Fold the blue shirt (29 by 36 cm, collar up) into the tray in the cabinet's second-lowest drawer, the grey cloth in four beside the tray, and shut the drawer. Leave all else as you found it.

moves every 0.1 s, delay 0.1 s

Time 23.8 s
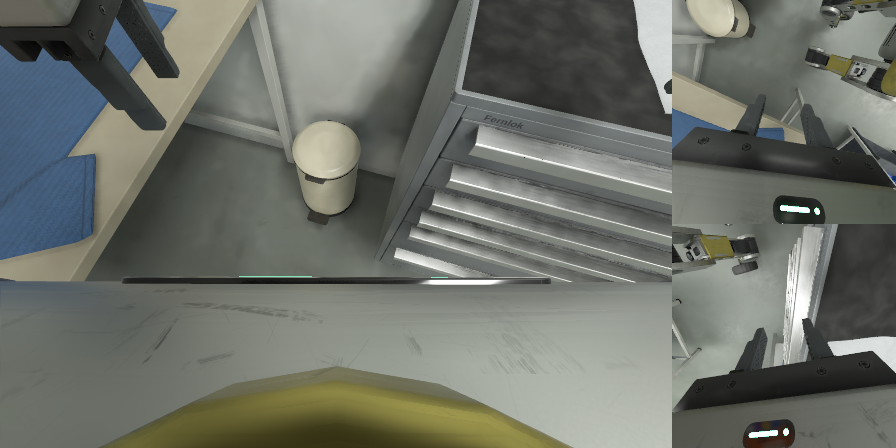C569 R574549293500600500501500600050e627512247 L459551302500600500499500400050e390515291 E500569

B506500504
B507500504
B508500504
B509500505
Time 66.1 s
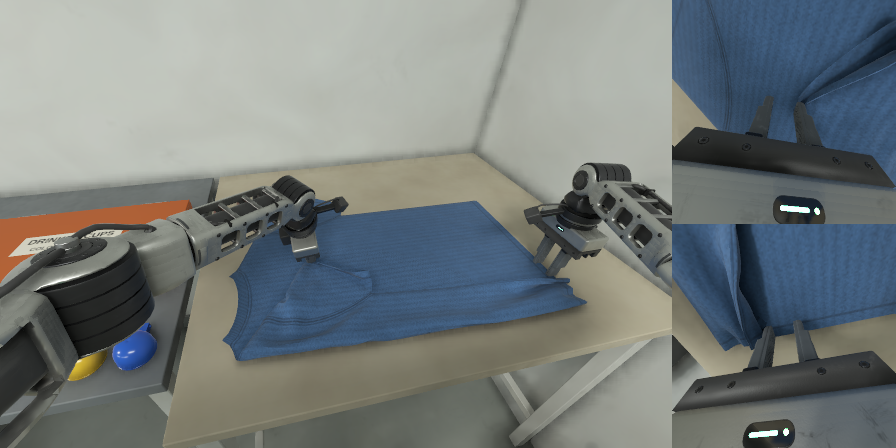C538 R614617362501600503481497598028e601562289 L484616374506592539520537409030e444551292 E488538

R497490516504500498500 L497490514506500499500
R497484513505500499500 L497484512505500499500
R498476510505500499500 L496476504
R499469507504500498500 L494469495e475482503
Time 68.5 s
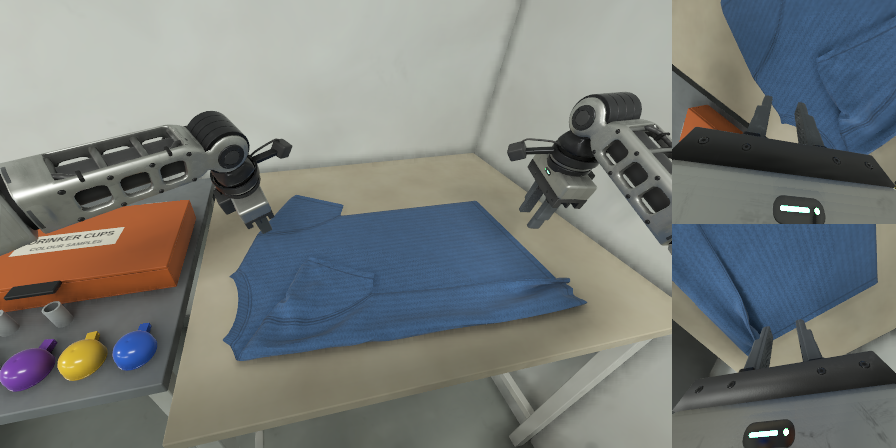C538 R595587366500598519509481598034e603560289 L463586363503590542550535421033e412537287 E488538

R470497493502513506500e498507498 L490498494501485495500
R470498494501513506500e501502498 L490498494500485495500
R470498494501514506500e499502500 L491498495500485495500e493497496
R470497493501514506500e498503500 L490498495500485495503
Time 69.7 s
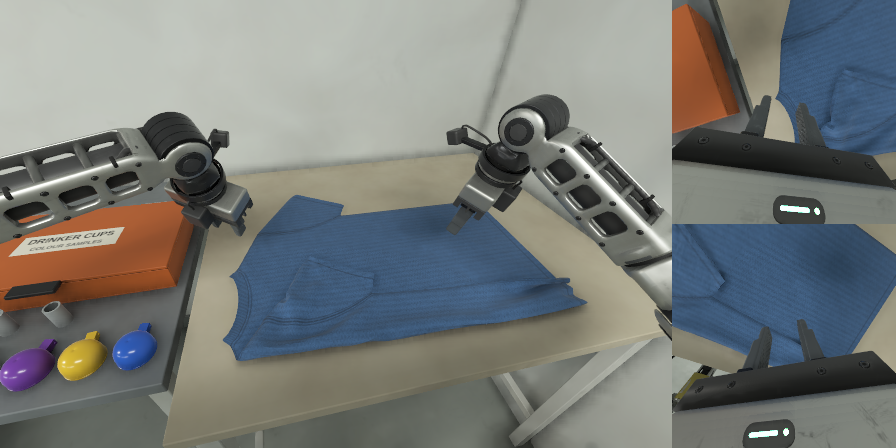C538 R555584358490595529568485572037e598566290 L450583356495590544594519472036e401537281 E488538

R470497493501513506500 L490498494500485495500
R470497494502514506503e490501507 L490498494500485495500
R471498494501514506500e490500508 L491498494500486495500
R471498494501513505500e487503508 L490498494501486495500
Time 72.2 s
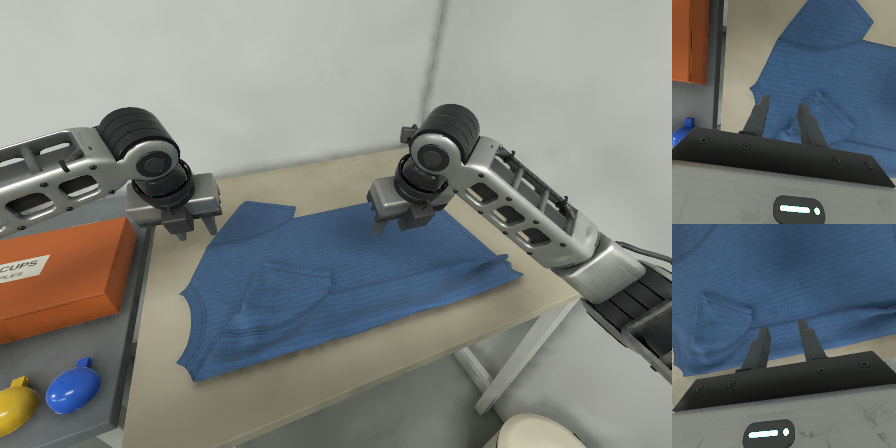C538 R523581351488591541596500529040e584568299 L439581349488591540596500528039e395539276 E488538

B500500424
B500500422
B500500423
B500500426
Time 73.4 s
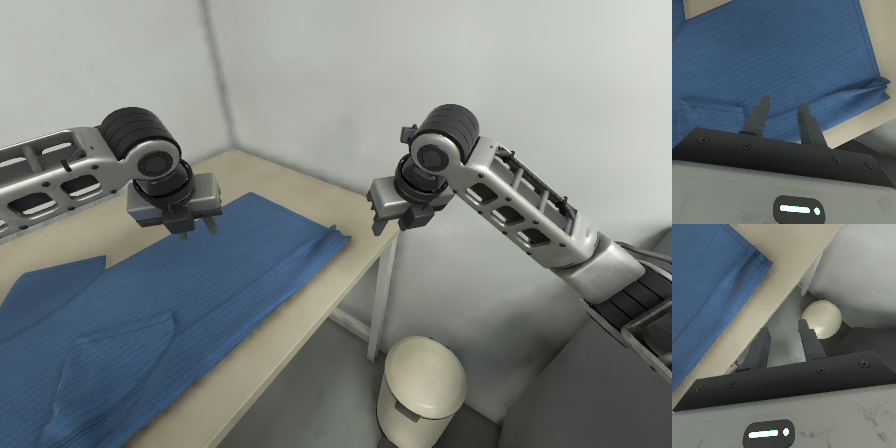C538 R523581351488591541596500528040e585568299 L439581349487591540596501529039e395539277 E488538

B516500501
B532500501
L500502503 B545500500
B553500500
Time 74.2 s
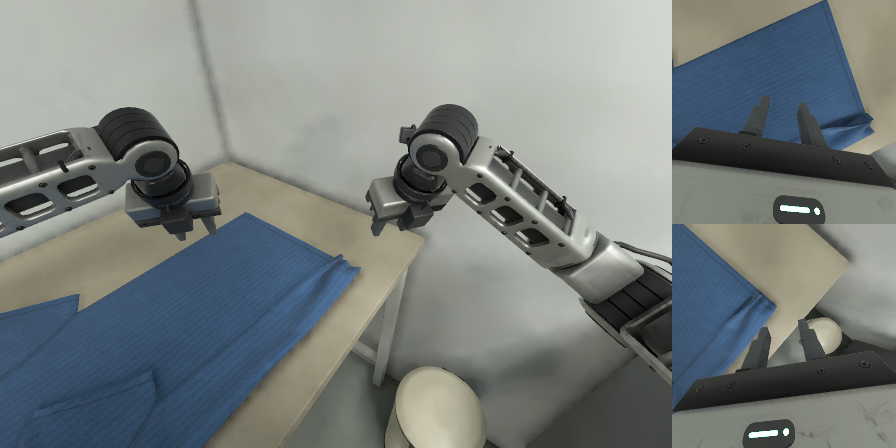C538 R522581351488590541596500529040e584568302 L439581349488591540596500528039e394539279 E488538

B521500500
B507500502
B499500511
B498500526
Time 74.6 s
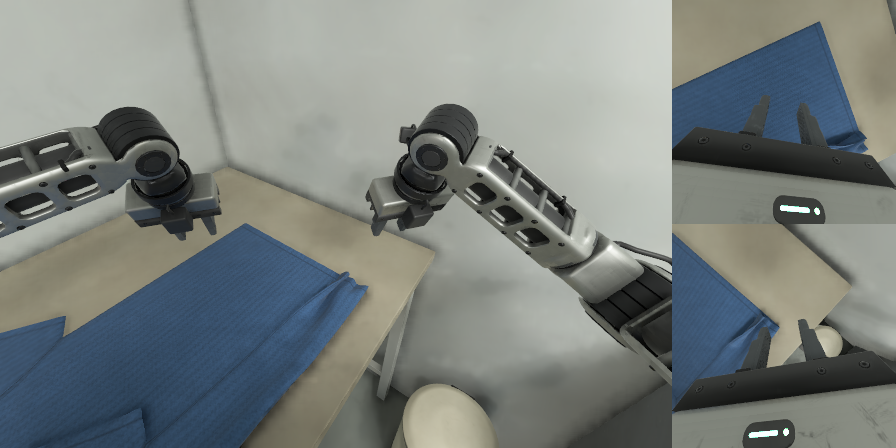C538 R522581351488591540596500529040e584568299 L439581349488591540596500528039e395539275 E488538

L499500499 B499500541
L498501500 B500500553
R499500500 B501500563
B501500569
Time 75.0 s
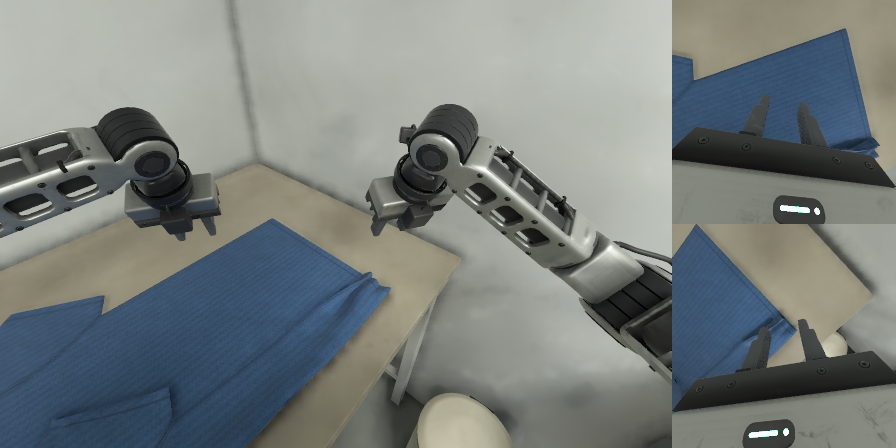C538 R522581351488591541596500529040e584568299 L439581349487591540596501529039e395539276 E488538

R499500501 L499500500 B501500571
B500500570
B500500566
B500500557
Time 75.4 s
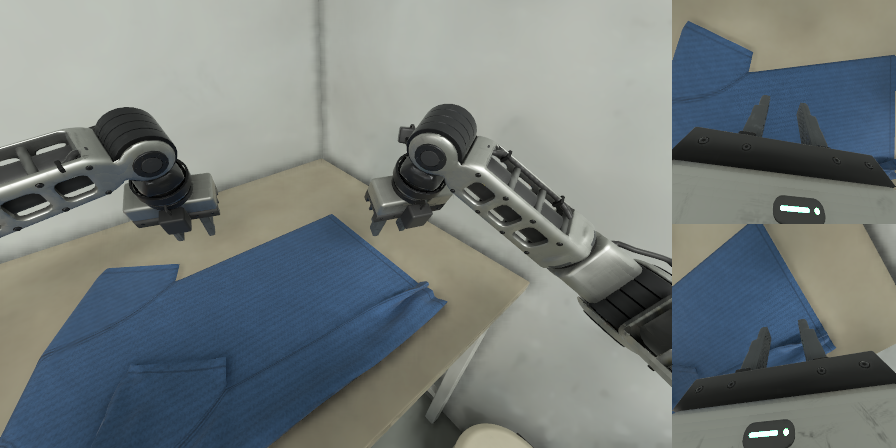C538 R522581351488591541596500529040e582568302 L438581349488591540596500528039e393539273 E488538

B500500546
B500500533
R501500499 L501500500 B500500518
L501500501
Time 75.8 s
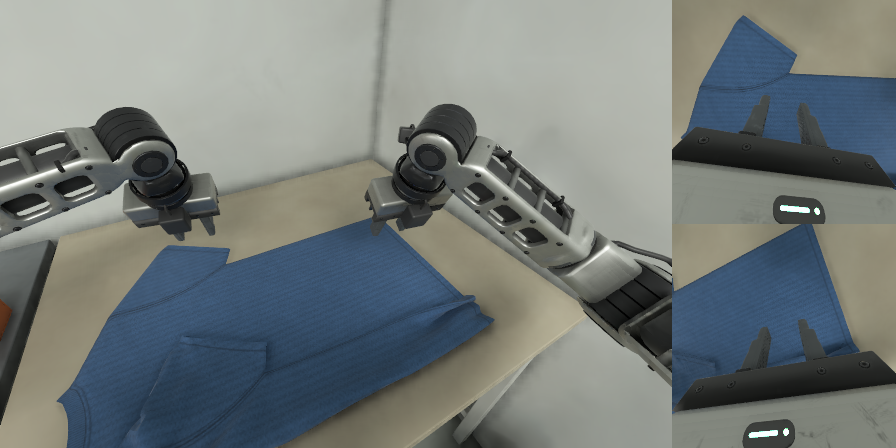C538 R522581351488591541596500529040e584568300 L438581349488591541596500528039e394539276 E488538

R502500500 L502500501
hold
hold
hold
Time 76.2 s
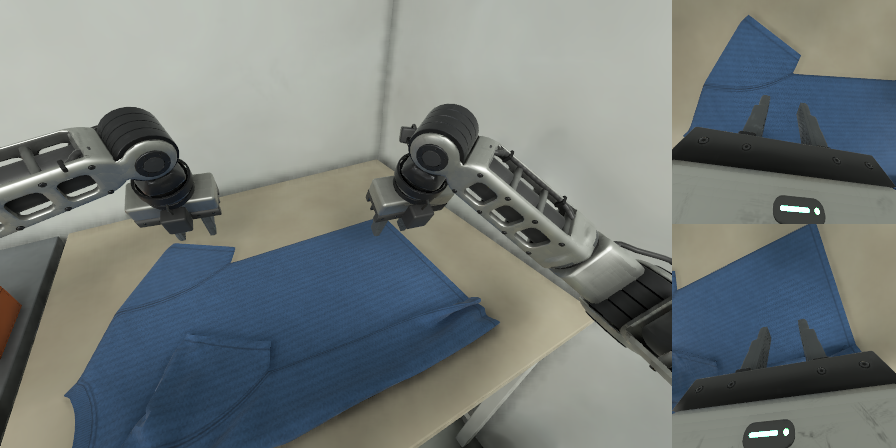C538 R523581351488590541596500529040e584568299 L439581349488591540596500528039e395539276 E488538

R500502500 L500502500
R500509500e500509500 L500509500e500509500
R500518500e500518500 L500518500e500518500
R500523500e500522500 L500523500e500522500
R500522500e500522500 L500522500e500522500
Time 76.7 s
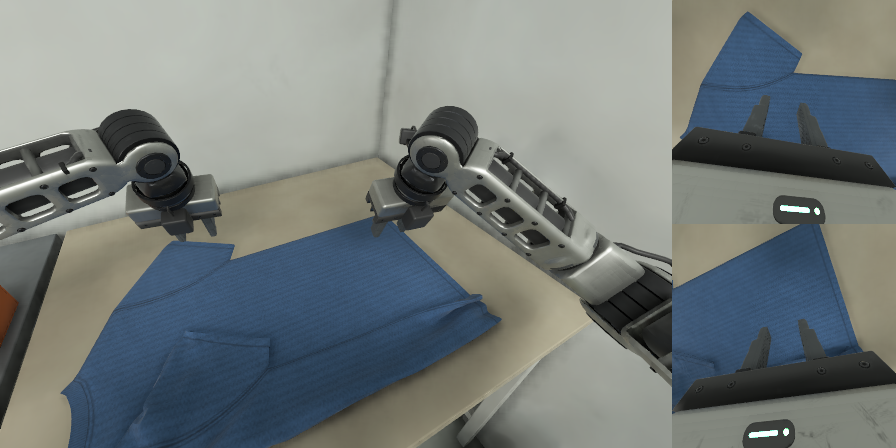C538 R523582351488591541596500529040e584568299 L439582349488591540596500528039e395539276 E488538

R500519500e500521501 L500519500e500521500
R500513500e499515501 L500513500e500515500
hold
hold
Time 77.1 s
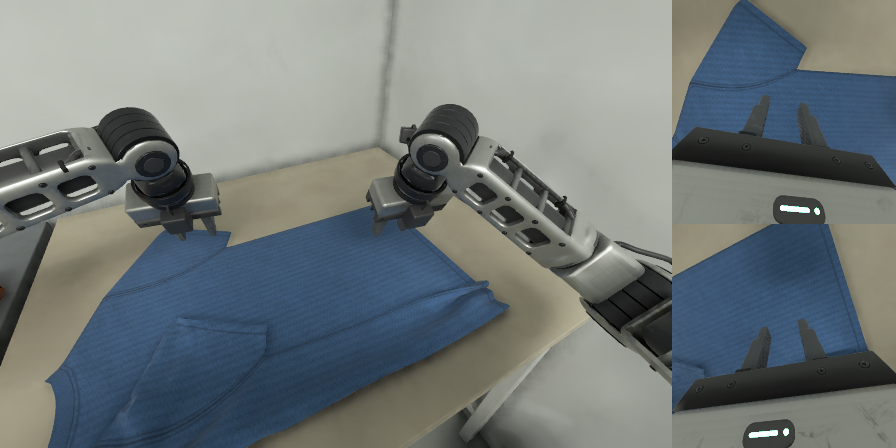C538 R523581351488591541596500529040e584568299 L439581349488591540596500529039e395539276 E488538

hold
hold
hold
E505504
E522518
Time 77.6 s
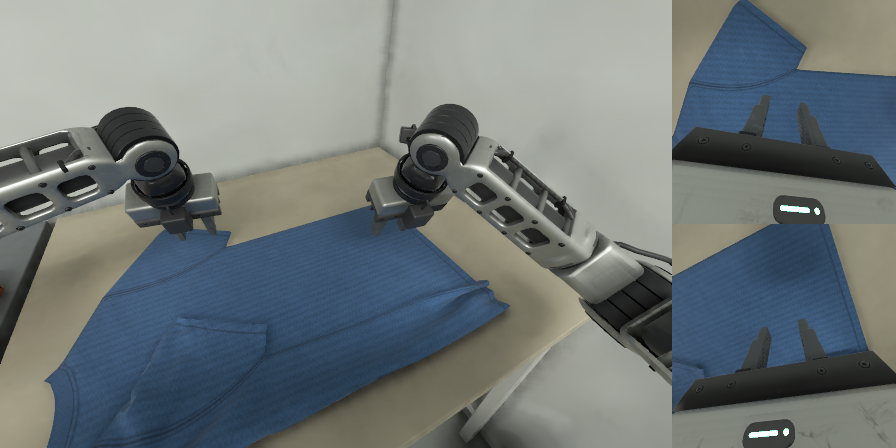C538 R522581351488591541596500529040e584568299 L439581349488591540596500528039e395539276 E488538

E541535
E550542
E539533
hold
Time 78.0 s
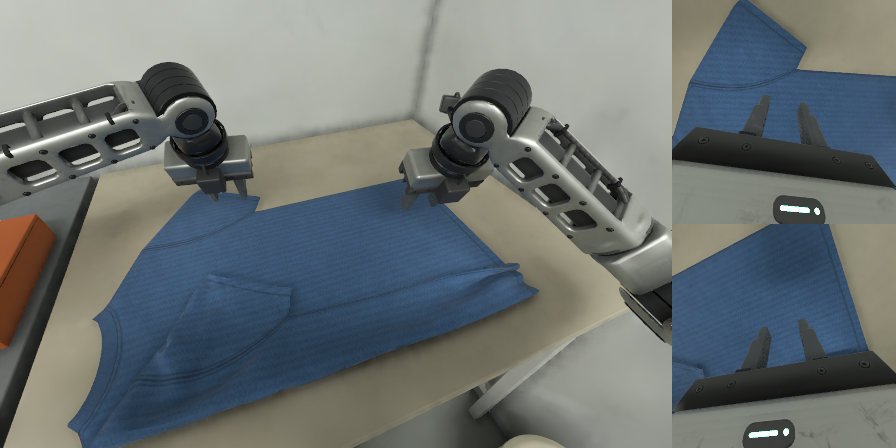C544 R539579348493591542599500516040e593566289 L455579357493591542599500515039e402536290 E496544

hold
hold
hold
hold
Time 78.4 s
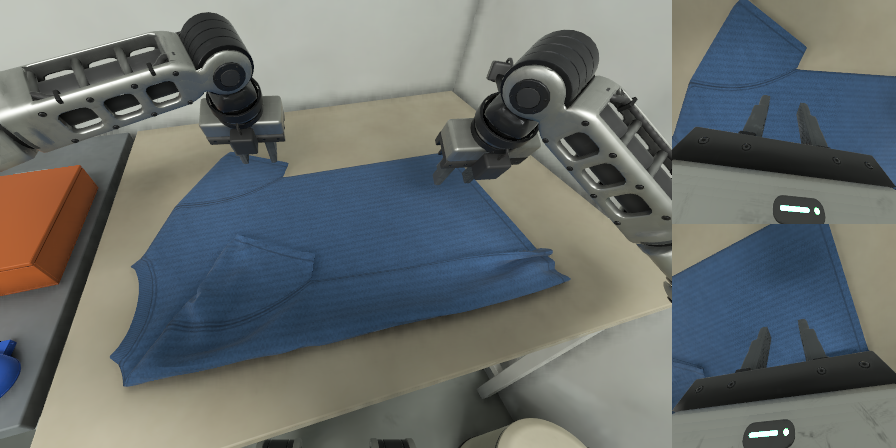C548 R548577345497591542600500508040e597564282 L465578361496591542600500508039e407535299 E500548

hold
R502502507 L497502505
R505505515501499500500 L493505511
R507508524 L489508518501500500500
R508509530502499500497 L486509522502500500500
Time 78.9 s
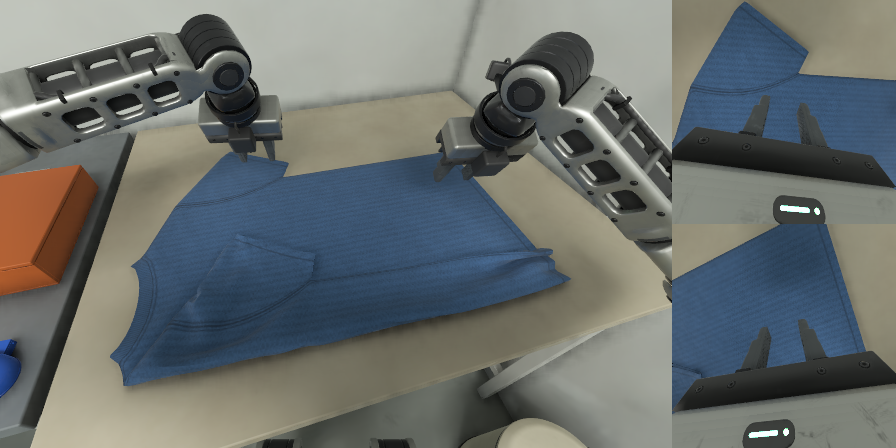C548 R549578348496590543600500509040e597564282 L464579363496591542600500508039e407535299 E500548

R509510534502499500497 L484511525
R509511535502498500500 L483511526501500500500
R509511535 L483511526502500500500
R510510535502499500500 L483511526502500500500
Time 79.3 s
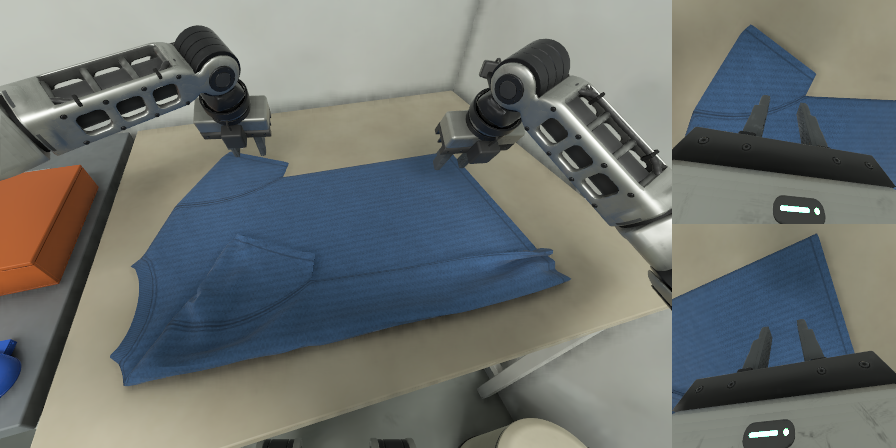C548 R553583364495589545599500511037e594563285 L456583375496590544600500508039e408538299 E500548

R510510535502499501500 L483511526502500500500
R510511535503498501500 L484510526502500500500
R509511535 L484510526502500500500
R509511535502499500497 L483511526502500500500
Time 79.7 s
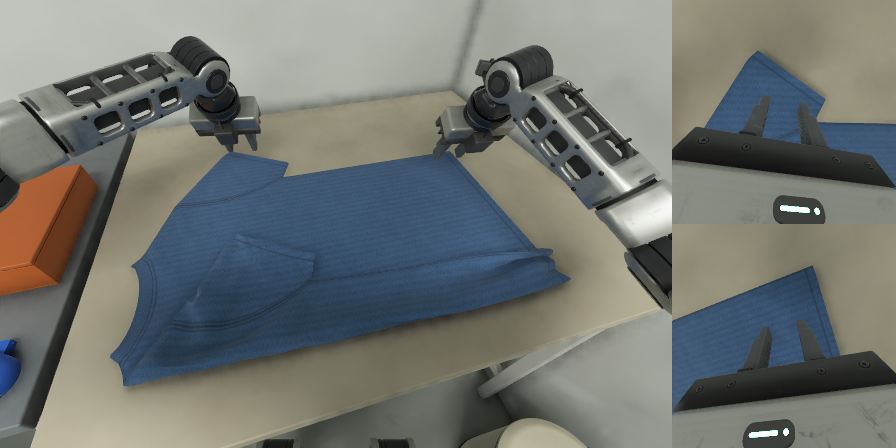C548 R557588378494588547599501513037e589561290 L450588385496589546600500508039e411540300 E500548

R509511535502499500500 L484512524502500500500
R509513534502498500500 L485514522
R508518529 L486518518
R507522523 L489521514
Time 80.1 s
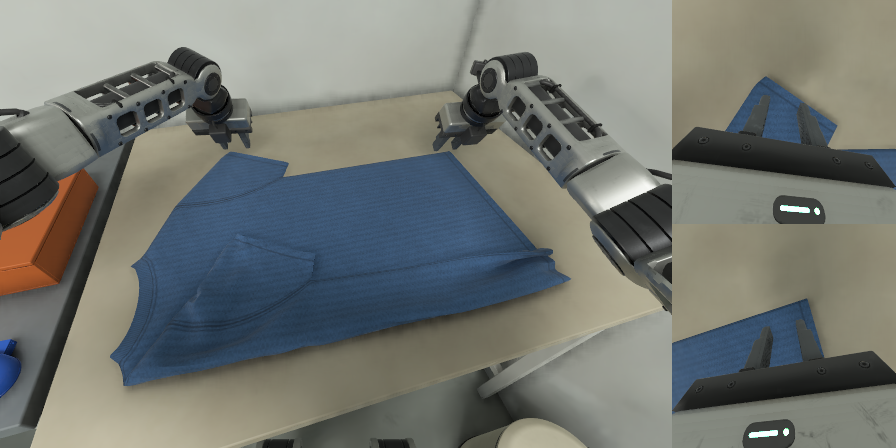C548 R562594394492587548599501515034e580557296 L442594397497588548600500508039e418542303 E500548

R506520517 L492519509
R504515511 L495515505
R502508506 L497508503
hold
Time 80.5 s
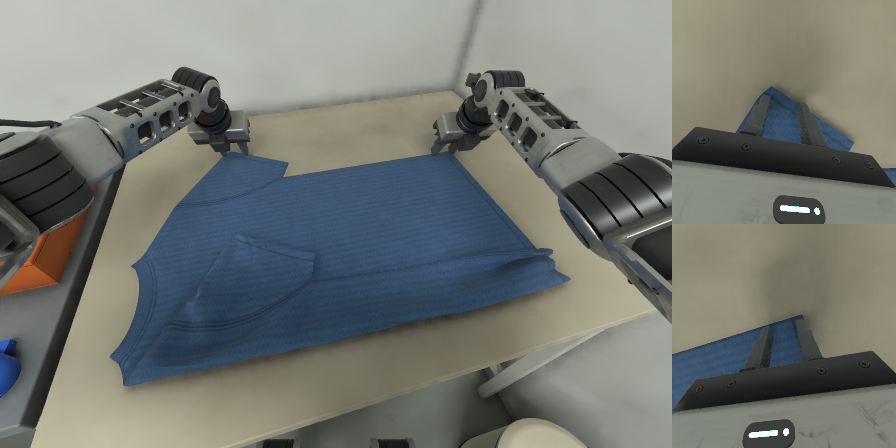C548 R564601400492587549599500515034e571551301 L439601400497588548600500508039e425545304 E500548

hold
hold
R499503500 L499502500
R499505501 L499505501
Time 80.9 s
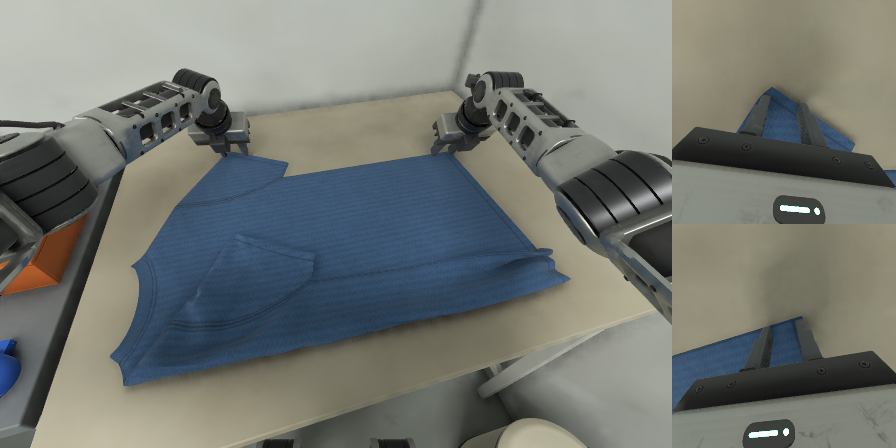C548 R564602401492587549599500515034e570551302 L439602400496588548600500508039e425545304 E500548

R499506501 L500506501
R500504501 L500505500
R500504500 L500503500
R500505500500500500500 L500504500
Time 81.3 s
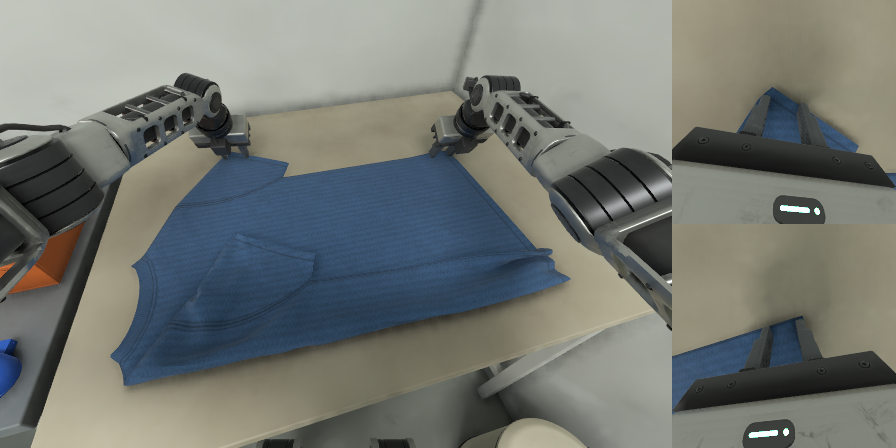C548 R564603402492587549599500515034e568550303 L439603401496587548600500508039e426546305 E500548

hold
L500504500500500500500
hold
hold
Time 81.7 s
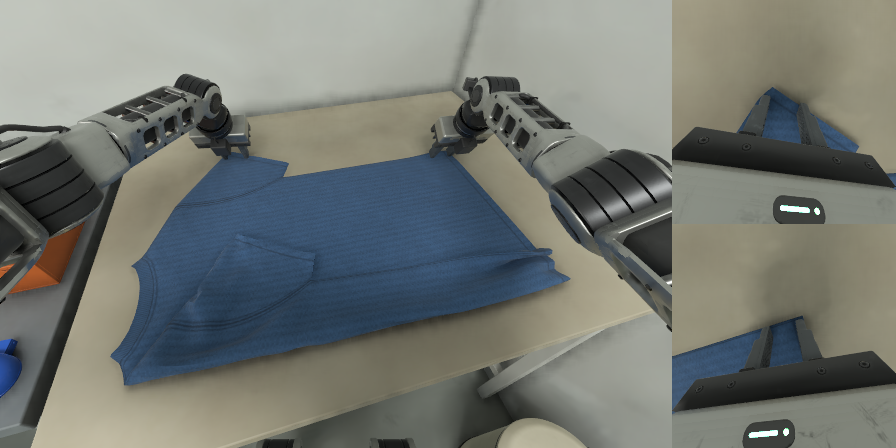C548 R564603402492586550599500515034e568550303 L439603401496587549600500508039e426546305 E500548

hold
R500504500
R500503500500500500492 L500503500499500500490
L500503500499500500490
L500503500500500500504
R500503500499500500503
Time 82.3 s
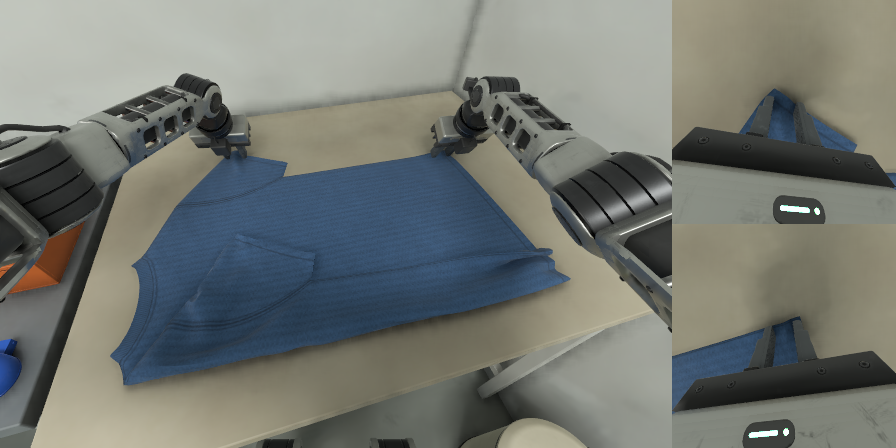C548 R564603402492586550599500515026e569551302 L439603401496587549600500508030e426546304 E500548

hold
hold
hold
R500503499499500500492 L500503500499499500490
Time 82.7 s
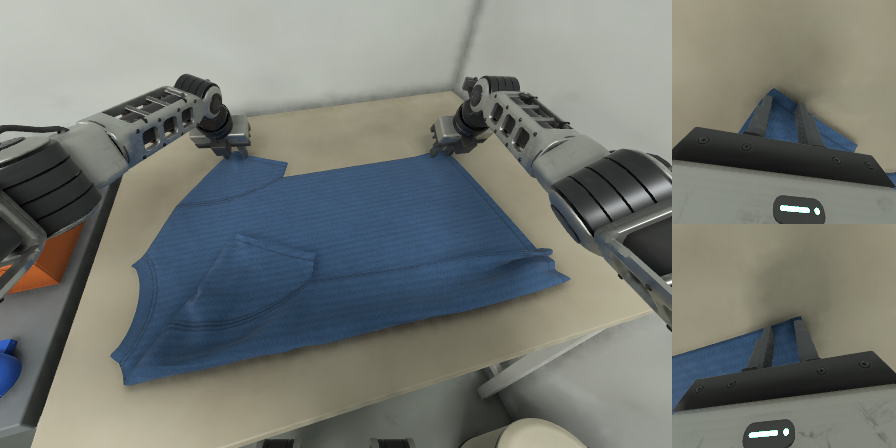C548 R564603402492586550599500515029e568550303 L439603401496587549600500508033e426546304 E500548

L500503500499499500490
L499503500499500500505
R500503499500500500503 L499503500500500500504
hold
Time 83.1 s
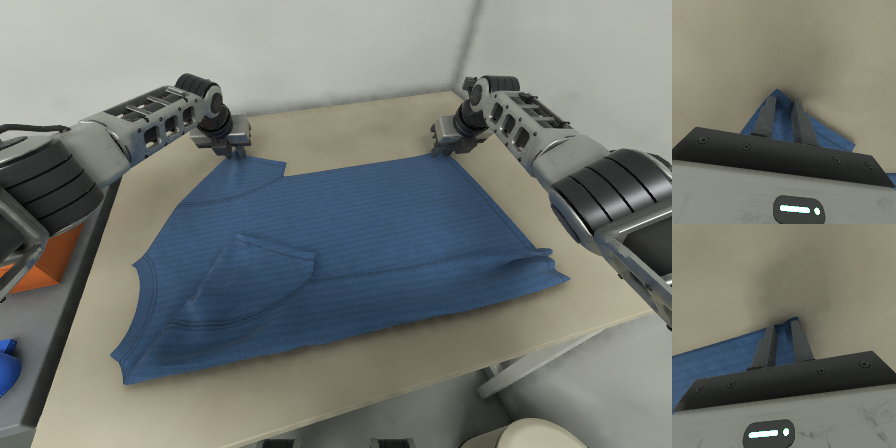C548 R564603402492587549599500515021e568550303 L439603401496587549600500508029e426546304 E500548

hold
L500503500499500500500
hold
hold
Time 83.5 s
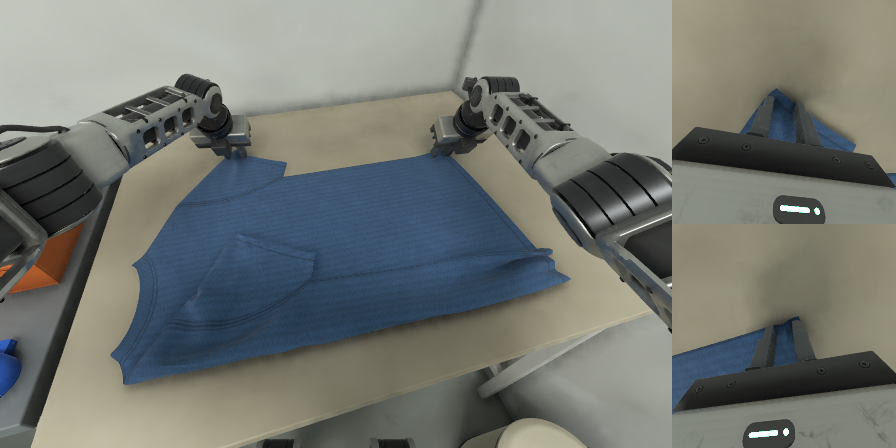C548 R564603402492586550599500515024e569551302 L439603401496587549600500508029e426546304 E500548

hold
R500503500499500500492 L499503500500500500490
L499503500500500500490
R500503499499501500490 L499503500499500500504
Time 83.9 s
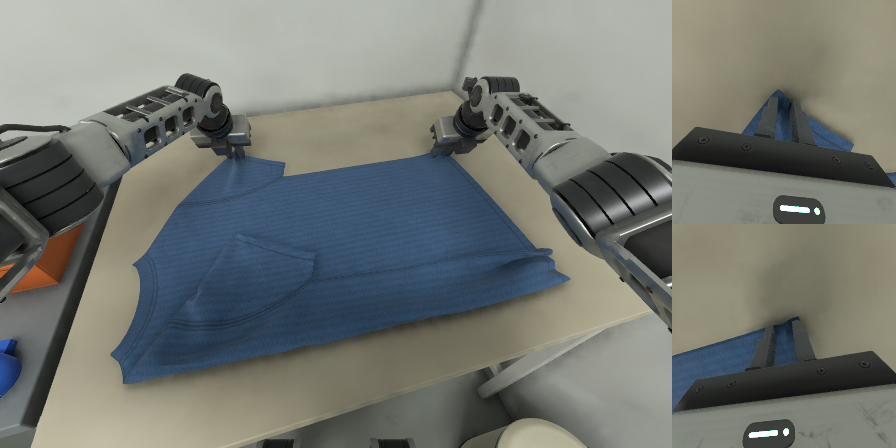C548 R563603402492586550599500515019e568551302 L439603401496587549600500508018e426546304 E500548

R500504499499501500503
R500504500500500500500
hold
hold
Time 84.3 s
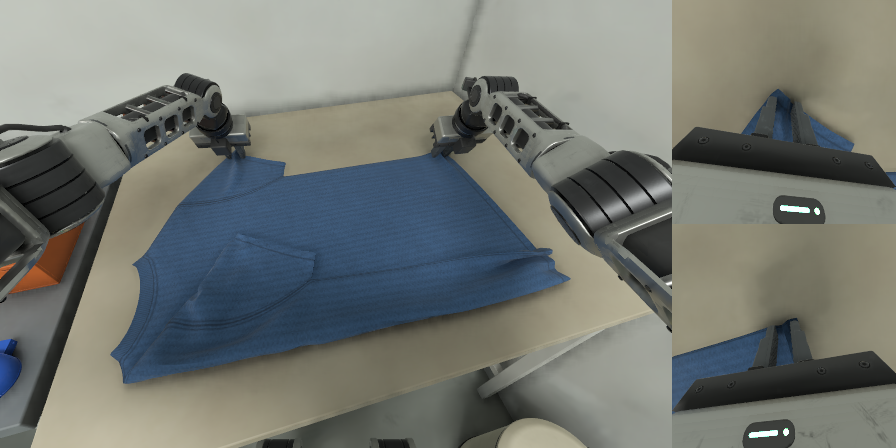C548 R563603402493586550599500515019e568551302 L439603401497587548600500508022e427546305 E500548

hold
R500503499499500500492 L500503500500500500492
hold
R500504499499500500493
